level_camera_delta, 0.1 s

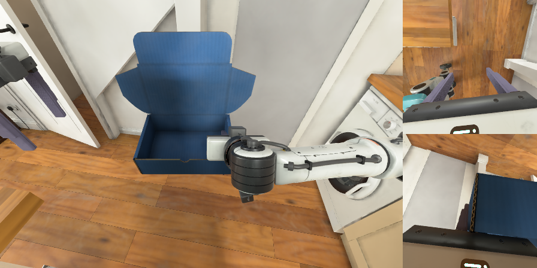R 77 359 355, 0 56 83, -100 0 0, 9. L -369 265 288, 0 100 0, 0 0 100, 100. Base. Head 0 45. Camera 427, 0 71 71, 100 0 0

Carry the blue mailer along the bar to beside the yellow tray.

R500500500500500501491 L500500500500500500500 B514501550
